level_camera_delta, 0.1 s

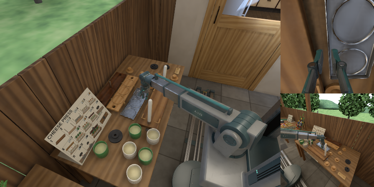R 28 976 872, 0 100 0, -90 0 44, 17. Base. Camera 1030, -1 73 68, 100 1 0

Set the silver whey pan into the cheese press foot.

R499503502500500500500
